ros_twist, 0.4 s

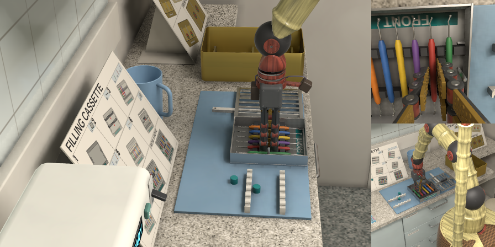R 595 -187 40, 0 0 -100, 26 97 0, 12. Camera 934 1060 884, -9 -85 -52, -99 13 -4

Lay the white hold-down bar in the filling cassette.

twist: {linear: {x: 0.008, y: -0.021, z: 0.080}, angular: {x: 0.00, y: 0.00, z: 0.00}}
gripper: {position: 0.021}
